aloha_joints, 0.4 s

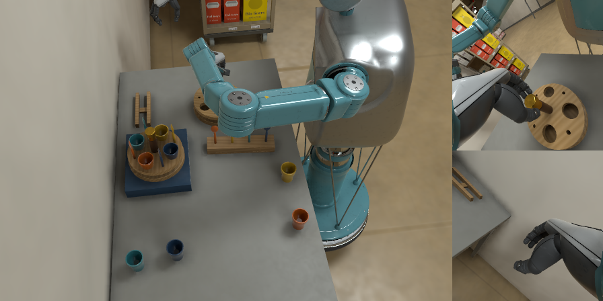R joints 87 38 -67 70 69 -65 10, 673 -255 138, -1 0 -100, 95 32 -1, 44, tips 15 17 125, 21 76 126, 5 76 125. L joints 110 31 -103 99 123 -53 -44, 449 33 137, 0 1 -100, 18 98 1, 37, tips 15 -21 124, 21 -73 126, 4 -72 125. Torso joints 276. Base. Camera 273 1056 1170, 9 -58 -81, -99 -12 -2
[1.923, 0.538, -1.806, 1.724, 2.151, -0.917, -0.769, 0.38, 0.015, -0.021, 0.124, 0.021, -0.073, 0.126, 0.004, -0.072, 0.125, 1.519, 0.667, -1.162, 1.214, 1.210, -1.142, 0.179, 0.46, 0.015, 0.017, 0.125, 0.021, 0.076, 0.126, 0.005, 0.076, 0.125, 0.276, 0.000, 0.000, 0.000]

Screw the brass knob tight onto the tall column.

[2.253, 0.515, -2.176, 2.007, 1.720, -0.474, 0.246, 0.38, 0.015, -0.021, 0.124, 0.021, -0.073, 0.126, 0.004, -0.072, 0.126, 1.520, 0.668, -1.162, 1.216, 1.210, -1.143, 0.181, 0.47, 0.015, 0.017, 0.125, 0.021, 0.076, 0.126, 0.005, 0.076, 0.126, 0.276, 0.000, 0.000, 0.000]
